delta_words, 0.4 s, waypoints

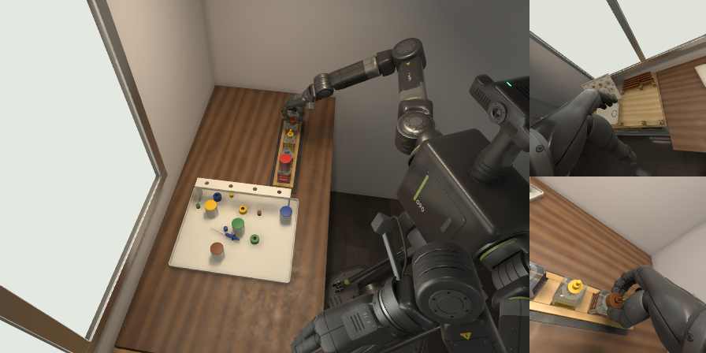R 117 1031 1104, 0 100 0, -93 0 37, 26, tips 15 24 124, 24 65 125, 6 65 125, -10 40 66, -21 39 59. L 105 594 140, 0 100 0, 96 0 28, 96, tips 15 12 123, 21 -106 124, 4 -106 125, -13 -107 122, -28 -104 102. Base. Camera 1154, 0 79 61, 100 0 0

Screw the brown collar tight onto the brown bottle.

R down 1 near 1 cw 5 close 17t501516496i498491498m500492497r500500495l501500495 L right 0 tipaway 0 B500500500
